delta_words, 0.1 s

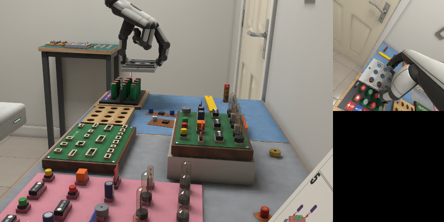R -75 192 1153, 2 100 0, 100 -2 -8, 99, tips 21 7 177, 33 127 178, 9 127 178, -14 61 80, -31 60 72. Base. Camera 338, 1 31 95, 100 -4 0

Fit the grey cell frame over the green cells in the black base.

R left 39 down 3 away 6 tipleft 1 close 15t501517500i499491500m500492499r500500500l501500500 B500500500
